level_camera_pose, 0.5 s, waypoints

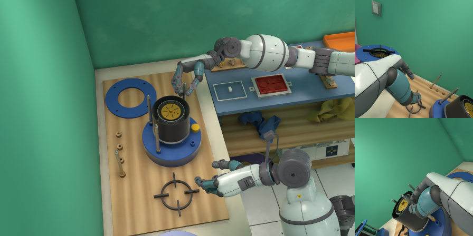R 16 1018 870, -24 24 -94, -97 1 25, 6, tips 21 42 153, 29 68 155, 6 70 154. L 83 970 511, -53 64 55, 73 0 69, 31, tips 21 -23 153, 22 -94 155, 9 -55 93. Base. Camera 2049, -1 81 59, 100 1 0
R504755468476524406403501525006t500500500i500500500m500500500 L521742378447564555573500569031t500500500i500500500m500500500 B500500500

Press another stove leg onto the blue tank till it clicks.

R504756467477525406403501524000t504520494i500486494m500495498 L521743378447564555572500569031
